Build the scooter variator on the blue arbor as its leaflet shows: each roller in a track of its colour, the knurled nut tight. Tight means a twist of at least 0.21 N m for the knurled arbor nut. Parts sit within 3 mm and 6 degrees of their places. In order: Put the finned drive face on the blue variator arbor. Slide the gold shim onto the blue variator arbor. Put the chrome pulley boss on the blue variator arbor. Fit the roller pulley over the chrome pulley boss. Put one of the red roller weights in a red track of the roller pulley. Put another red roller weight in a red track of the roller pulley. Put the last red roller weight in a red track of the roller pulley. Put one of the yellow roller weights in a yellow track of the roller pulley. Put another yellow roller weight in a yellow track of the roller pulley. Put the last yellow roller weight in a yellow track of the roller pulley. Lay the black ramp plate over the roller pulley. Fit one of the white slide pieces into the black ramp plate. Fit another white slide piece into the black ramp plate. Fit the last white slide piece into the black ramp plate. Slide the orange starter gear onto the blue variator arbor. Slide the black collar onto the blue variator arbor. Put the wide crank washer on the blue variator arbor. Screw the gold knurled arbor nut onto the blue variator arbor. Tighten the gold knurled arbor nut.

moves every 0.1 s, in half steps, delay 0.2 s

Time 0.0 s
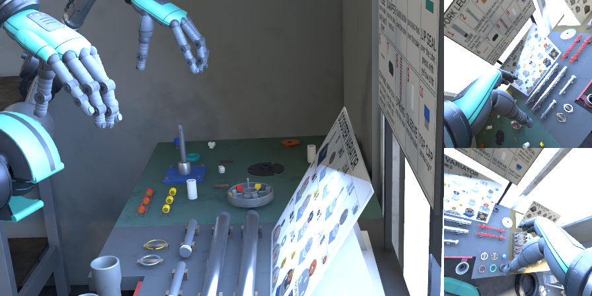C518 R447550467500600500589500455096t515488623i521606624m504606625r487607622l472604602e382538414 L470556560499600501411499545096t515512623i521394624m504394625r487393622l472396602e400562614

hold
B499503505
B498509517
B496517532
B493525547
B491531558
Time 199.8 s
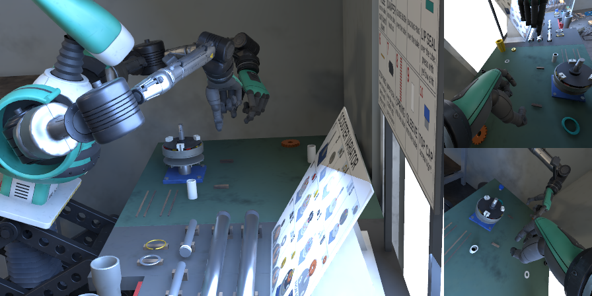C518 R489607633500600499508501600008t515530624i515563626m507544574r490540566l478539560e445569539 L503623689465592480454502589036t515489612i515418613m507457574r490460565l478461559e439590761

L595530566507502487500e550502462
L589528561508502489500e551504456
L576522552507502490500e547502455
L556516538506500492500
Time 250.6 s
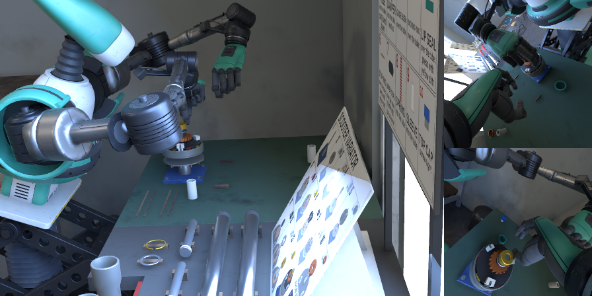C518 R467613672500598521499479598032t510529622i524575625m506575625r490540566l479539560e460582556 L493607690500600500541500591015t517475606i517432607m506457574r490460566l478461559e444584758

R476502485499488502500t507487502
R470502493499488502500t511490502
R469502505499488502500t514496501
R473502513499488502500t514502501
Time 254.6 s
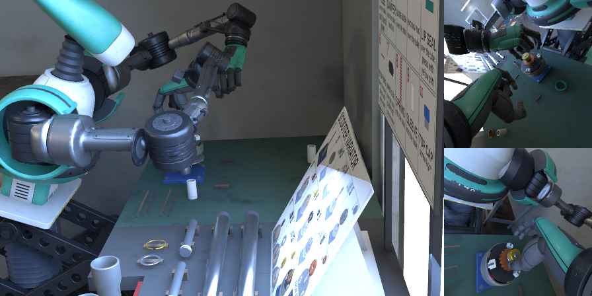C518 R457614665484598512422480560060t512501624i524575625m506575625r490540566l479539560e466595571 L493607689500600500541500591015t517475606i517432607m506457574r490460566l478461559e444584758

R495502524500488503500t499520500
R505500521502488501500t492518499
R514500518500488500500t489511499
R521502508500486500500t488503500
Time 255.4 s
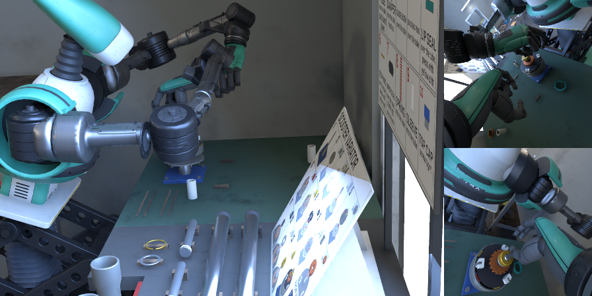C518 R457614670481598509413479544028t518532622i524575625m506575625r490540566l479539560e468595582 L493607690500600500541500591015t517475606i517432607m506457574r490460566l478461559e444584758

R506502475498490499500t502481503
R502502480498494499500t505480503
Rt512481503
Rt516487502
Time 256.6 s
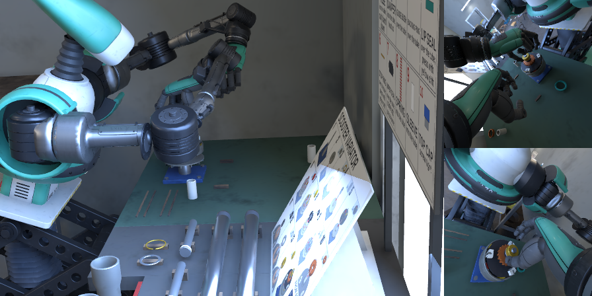C518 R460614665481598507409480536052t519509625i524575625m506575625r490540566l479539560e468595581 L493607690500600500541500591015t517475606i517432607m506457574r490460566l478461559e444584758

Rt499515499
Rt499516498
Rt498518498
Rt498519498
R488500499t498519498
R480500493t498520497e499498484
R473500493t499521497
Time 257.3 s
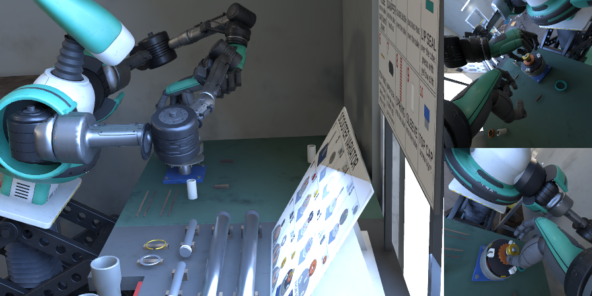C518 R461614664481598507409480536049t517512625i524575625m506575625r490540566l479539560e468595581 L493607689500600500541500591015t517475606i517432607m506457574r490460566l478461559e444584758

R467500501t500523497
R467500511t498523496
R473500520t495522496
R484500526t492514497
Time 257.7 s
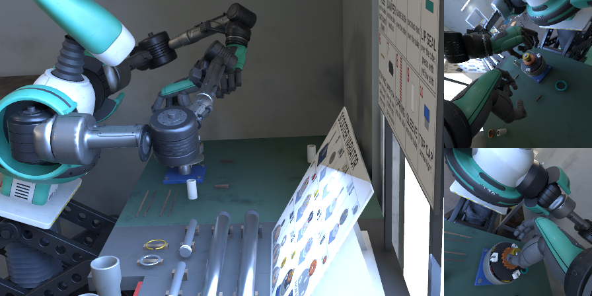C518 R457615662481598507409480537046t520515625i524575625m506575625r490540566l479539560e468595578 L493607689500600501541500591015t517475606i517432607m506457574r490460566l478461559e444584758

R494500523t498493502
R503500520t500485503
R511500515t501485503
R517500510t500489501
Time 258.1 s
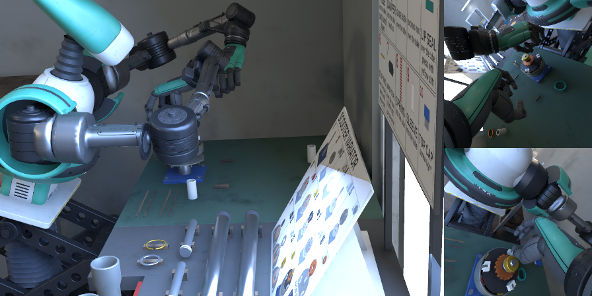C518 R453615667481598507409480536027t514534622i524575625m506575625r490540566l479539560e468595581 L493607690500600500541500591015t517475606i517432607m506457574r490460566l478461559e444584758

R525500503t499488501
R530504497497500493500t498485501e500484503
R531508491493500483500t498482502
R532510476491500474500t499478503
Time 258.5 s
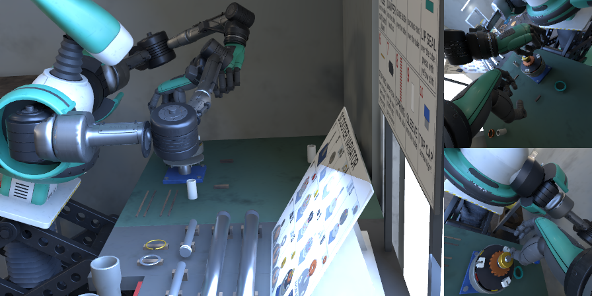C518 R456614669481598507409480536031t516530623i524575625m506575625r490540566l479539560e468595585 L492606690500600500541500591015t517475606i517432607m506457574r490460566l478461559e444584758

R532512462490500473500i500497500m500497500
R524508463491500481500t507478503
R508500481t505497501
R500498497t501508500
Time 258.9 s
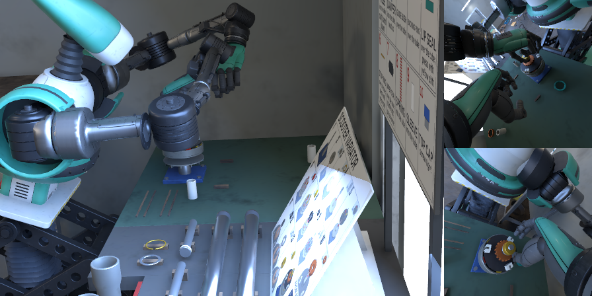C518 R463616666497600501407496536044t511516625i524575625m506575625r490540566l479539560e468590583 L493607690500600500541500591015t517475606i517432607m506457574r490460566l478461559e444584758

Rt500511499
Rt500508499
hold
Rt500502500
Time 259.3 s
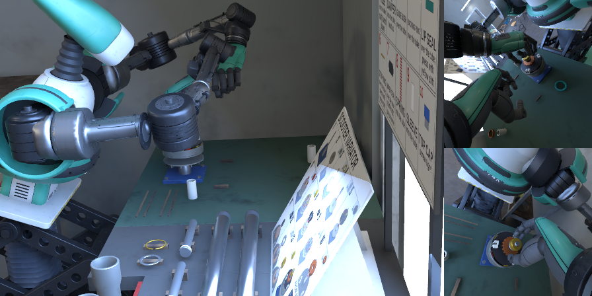C518 R464616663500600500407500536040t515517625i524572625m506573625r490540566l479539560e468589581 L493607690500600500541500591015t517475606i517432607m506457574r490460566l478461559e444584758

hold
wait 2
R501498496t500501500i500499500m500499500
Rt500505500i500495500m500495500
Ri500495500m500495500
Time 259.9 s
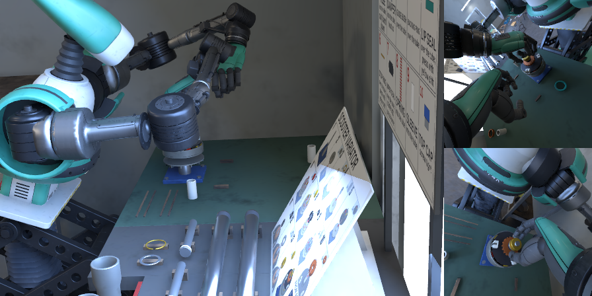C518 R464616663500600500407500536036t515521625i524572625m506573625r490540566l479539560e468589581 L493607690500600500541500591015t517475606i517432607m506457574r490460566l478461559e444584758

Rt500505500i500495500m500495500
Rt500505500i500495500m500495500
Rt499505500i500495500m500499500
R500498500t500503499i500498499m500498499
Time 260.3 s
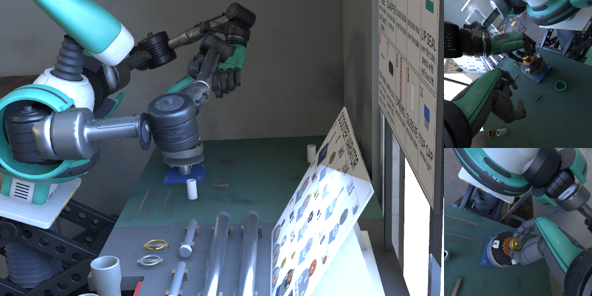C518 R464616663500600500407500536027t516526625i524567625m506568626r490540566l479539560e468589581 L493607690500600500541500591015t517475606i517432607m506457574r490460566l478461559e444584758

Rt501517494i499492497m500492496r500500498l500500498
Rt503530488i498486495m499485493r500500497l501500497
Rt504535485i497482494m499482492
Rr500500497l501501497
Rr500500497
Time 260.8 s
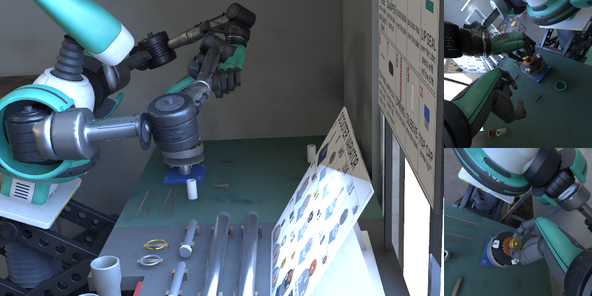C518 R464616663500600500407500536022t516529624i524565625m506566625r490540564l479539558e468589581 L493607690500600500541500591015t517475606i517432607m506457574r490460566l478461559e444584758

Rr500500497l500500498
Rr500500497l500500498
hold
Rr500501497l500501498
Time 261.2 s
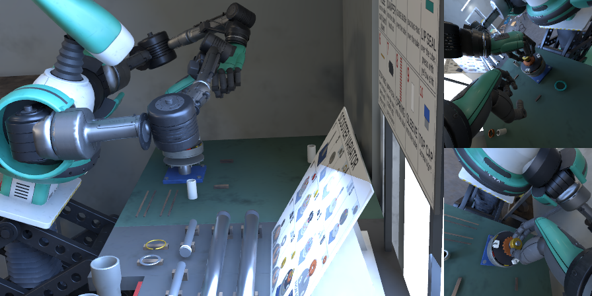C518 R464616663500600500407500536021t515529624i524565625m505566625r491540561l479540555e468589581 L493607690500600500541500591015t517475606i517432607m506457574r490460566l478461559e444584758

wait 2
Rr499501499l500501499
R499496502
hold
Rr500501499l500500499
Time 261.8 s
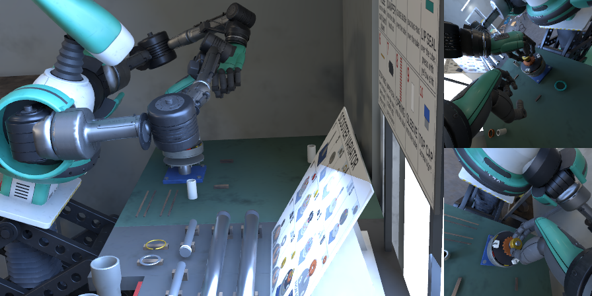C518 R464616663500600500407500536021t515529624i524565625m505566625r490541557l478541552e468589581 L493607690500600500541500591015t517475606i517432607m506457574r490460566l478461559e444584758

hold
R497496500500506500500
R499496502500520500500
R499498502500532500500
R498498503501538498500e494492464
R499498504501536498500
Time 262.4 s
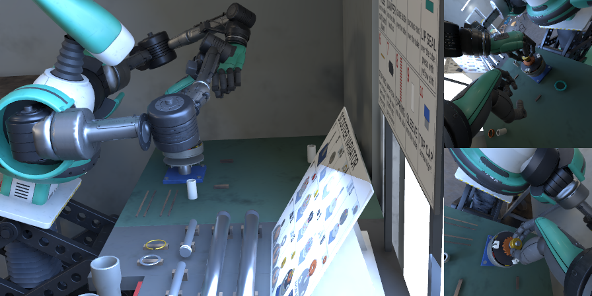C518 R464616663499600499409500542021t515529624i524565625m506566625r490542556l478541551e468589579 L493607690500600500541500591015t517475606i517432607m506457574r490460566l478461559e444584758

R499498504500530500500
R499498504500524500500
R501498506500520500500t508535485r500501500
R501498506501518498500
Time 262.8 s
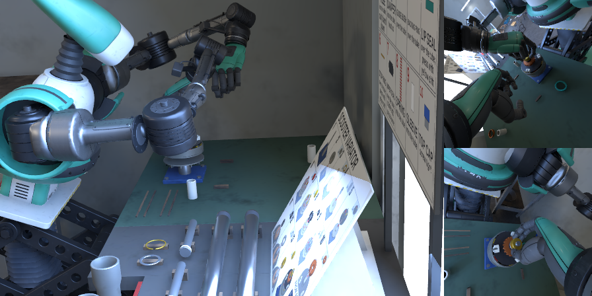C518 R464616663500600499422500563021t513529624i524564625m506566625r490542556l478541551e467588573 L493607689500600500541500591015t517475606i517432607m506457574r490460566l478461559e444584758

R501498506501514498500
R501498506500510500500
R501498506500508500500
R501498506501508498500t510535485i497484494
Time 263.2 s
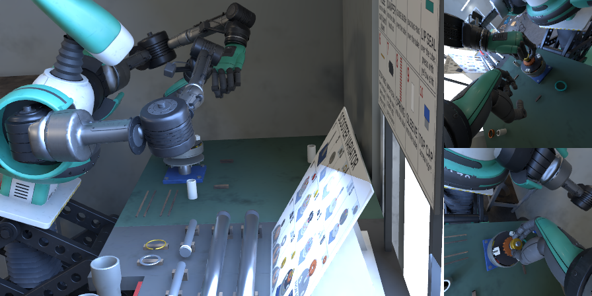C518 R464616663500600499430500572021t512529624i524563625m506566625r490543556l478541551e466588570 L493607689500600500541500591015t517475606i517432607m506457574r490460566l478461559e444584758

R501498506501508498500
R501498506500508500500
R501498506500508500500
R501498506501508498500t511536484
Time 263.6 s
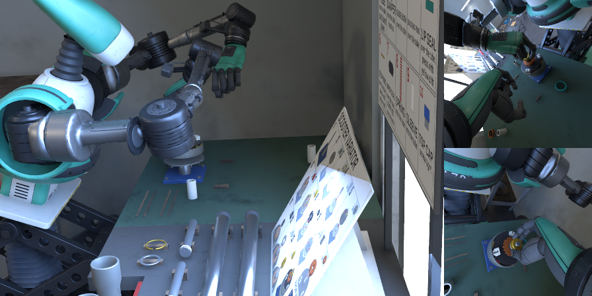C518 R464616663500600499434500575021t513529624i524563625m506566625r490543556l478541551e466587569 L493607689500600500541500591015t517475606i517432607m506457574r490460566l478461559e444584758

R501498506501508498500
R499500502499498502500
hold
hold
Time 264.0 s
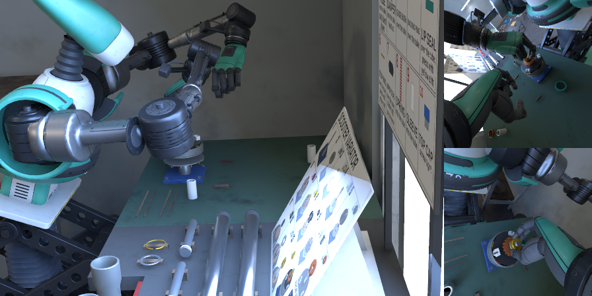C518 R464616663500600499438500578021t513529624i525563625m506565625r490543556l478541551e465587568 L493607689500600500541500591015t517475606i517432607m506457574r490460566l478461559e444584758

hold
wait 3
Rt512536484i496483493
hold
hold
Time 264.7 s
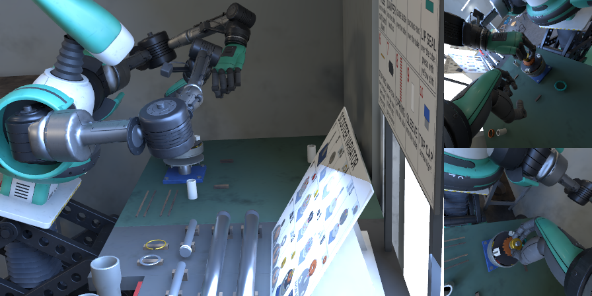C518 R464616663499600499436500577021t513529624i525563625m505565625r490543556l478541551e466588569 L493607690500600500541500591015t517475606i517432607m506457574r490460566l478461559e444584758

R499500504501508498500
R499500504502514497500
R499500504504512498500
hold
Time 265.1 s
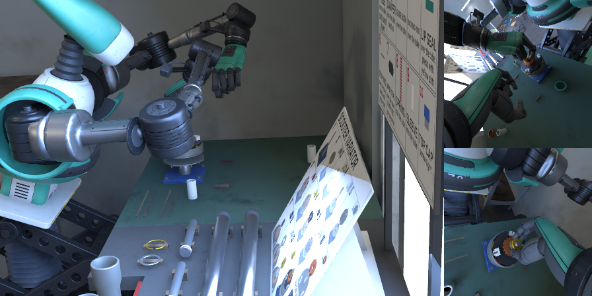C518 R464616663500600499437500578021t515528624i524563625m505565625r490543556l478541551e465588568 L493607690500600500541500591015t517475606i517432607m506457574r490460566l478461559e444584758

Rm500485494
hold
Rt504536483
hold
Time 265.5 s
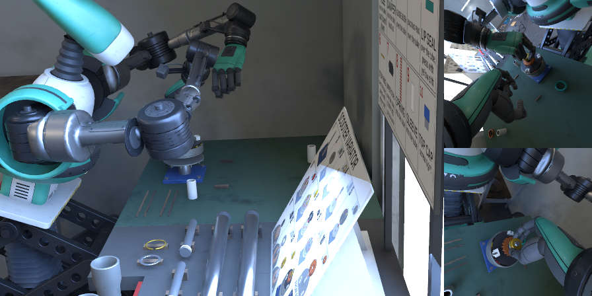C518 R464616663501600501441500581021t520528624i523564625m505563624r490543556l478541551e465588567 L493607690500600500541500591015t517475606i517432607m506457574r490460566l478461559e444584758

R497500500500502500500
R497500500500508500500t501535484
R496498502500514500500
R496498502500518500500
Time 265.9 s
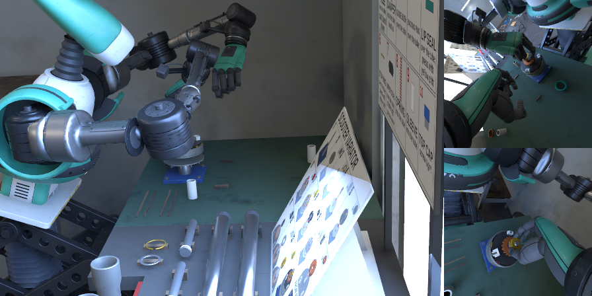C518 R464616663501600501441500581020t521529624i523565625m505563625r490543556l478541551e465588566 L493607690500600500541500591015t517475606i517432607m506457574r490460566l478461559e444584758

R499500502500520500500
R499498502500520500500
R498498503500518500500t501535484
R499498502500518500500e494486488
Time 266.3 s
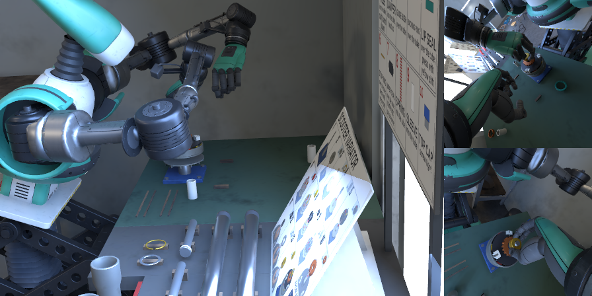C518 R464616663501600501452500588021t519528624i523565625m505563625r490543556l478541551e464587564 L493607690500600500541500591015t517475606i517432607m506457574r490460566l478461559e444584758

R499498502500520500500
R499498502500520500500
R500498503500520500500
R500498503500520500500
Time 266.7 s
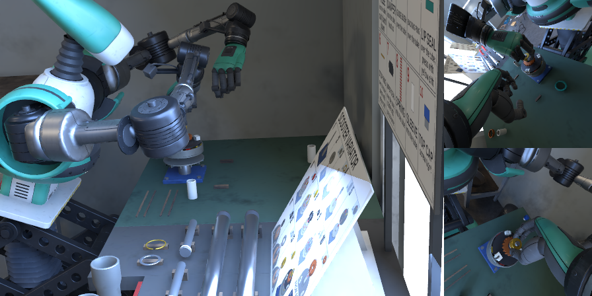C518 R464616663500600500464500593021t516528624i523564625m505564625r490543556l478541551e463584561 L493607690500600500541500591015t517475606i517432607m506457574r490460566l478461559e444584758

R500498503501520498500
R500498503501520498500
R502498504500520500500
R502498504500520500500
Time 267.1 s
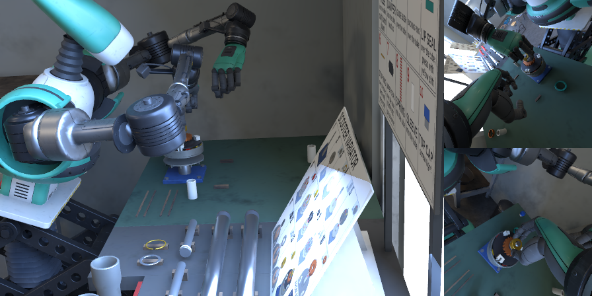C518 R463616663500600500477500597021t513528624i523563625m505565625r490543556l478541551e462583559 L493607689500600500541500591015t517475606i517432607m506457574r490460566l478461559e444584758

R502498504500518500500e493478493
R503498502500514500500t511536485i497485494m500484493
R505498503501510498500
R500500503500496500500
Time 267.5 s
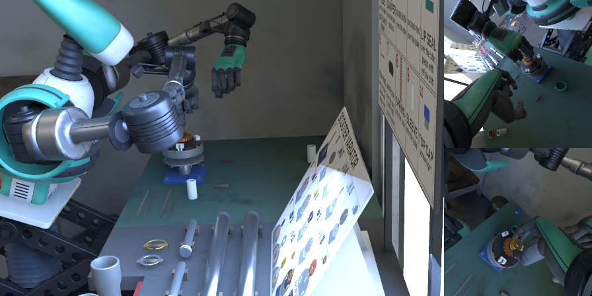C518 R463616663500600500490500600021t511528624i524562624m505565625r490543556l478541551e460580557 L493607689500600500541500591015t517475606i517432607m506457574r490460566l478461559e444584758

Rt512537484
hold
hold
hold
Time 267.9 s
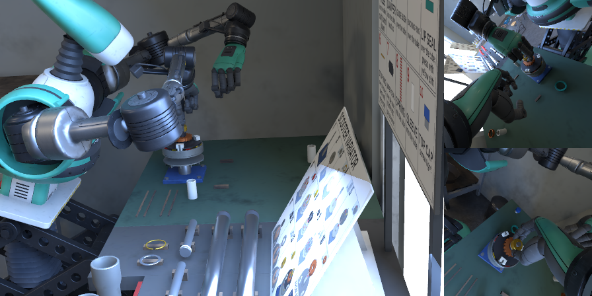C518 R463616663500600501490499600021t512528624i523562624m506565625r490543556l478541551e460580557 L493607689500600500541500591015t517475606i517432607m506457574r490460566l478461559e444584758

R503498502498508499500
R506498502498516499500
R506498502498518499500
R506498502500516500500t513537484
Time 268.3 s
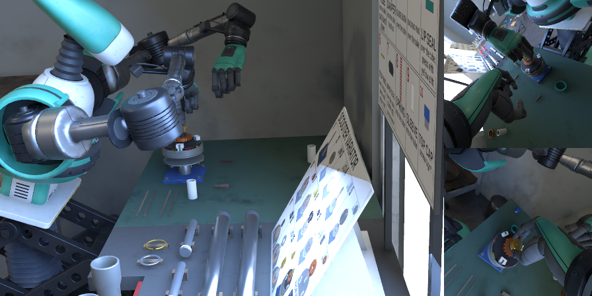C518 R463616663500600500493500600021t512528624i523562624m506565625r490543556l478541551e460579557 L493607690500600500541500591015t517475606i517432607m506457574r490460566l478461559e444584758

R506498502501512498500
R506498502501506498500
hold
hold
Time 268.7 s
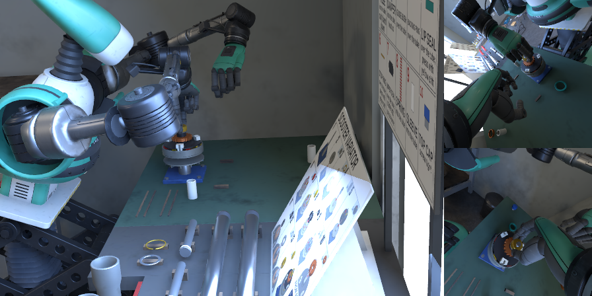C518 R463616663500600500502500600021t512528624i523562624m506566625r490543556l478541551e459577556 L493607690500600500541500591015t517475606i517432607m506457574r490460566l478461559e444584758

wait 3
R502500501500500500500
Rt513537484
R502500501
hold
R500500500500500500500
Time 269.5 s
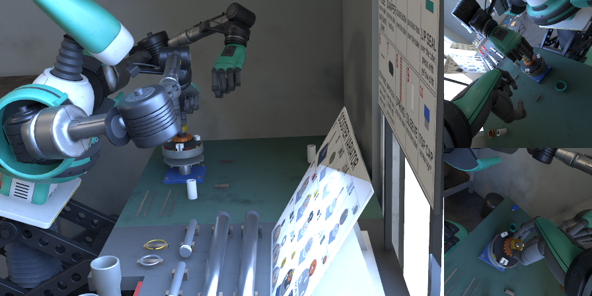C518 R463616663500600500500500600021t513528624i523562624m506566625r490543556l478541551e459578556 L493607690500600500541500591015t517475606i517432607m506457574r490460566l478461559e444584758

hold
hold
hold
Rt508526490i498489496m500487495
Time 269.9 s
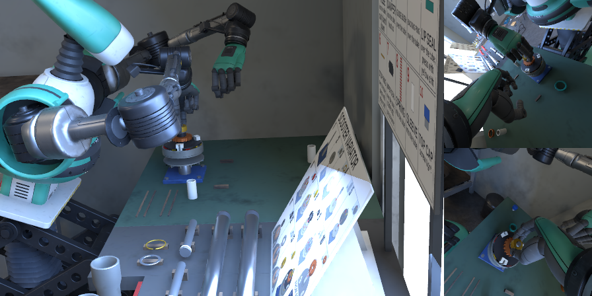C518 R463616663500600500500500600020t516529624i523562624m505566625r490543556l478541551e459578556 L493607690500600500541500591015t517475606i517432607m506457574r490460566l478461559e444584758

Rt502508498i500497499m500496499
Rt500499500i500501500m500501500
Rt500499500i500501500m500501500
Rt500499500i499502500m500502500
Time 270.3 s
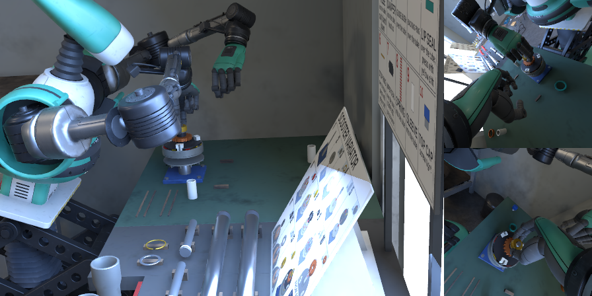C518 R463616663500600500500500600022t516528624i524563624m505566625r490543556l478541551e459578556 L493607690500600500541500591015t517475606i517432607m506457574r490460566l478461559e444584758

Rt500499500i500502500m500502500
Rt500494500i500507500m500506500r500499502l500499501
Ri500507501m500504500r500497503l500499504
Rt500497500m501502500r500498506l500499503
Ri500501500r500499504l501499505
